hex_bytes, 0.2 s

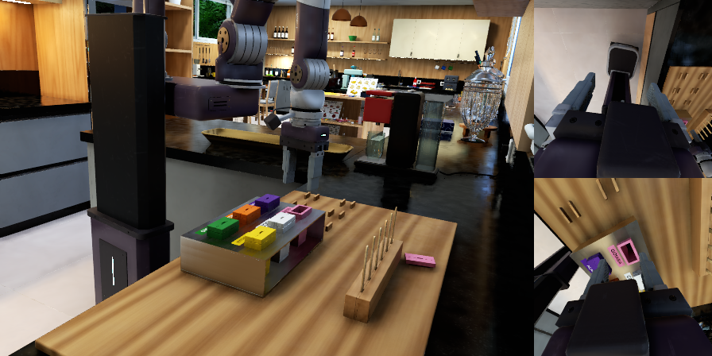R 86 246 884, 0 100 0, 73 0 -68, 56. L -69 67 1479, 0 100 0, 79 0 -61, 94. Base. Camera 404, 1 27 96, 100 -6 0

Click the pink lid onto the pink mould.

90BA217B18017F5A3E67D800808800800800800000800800800
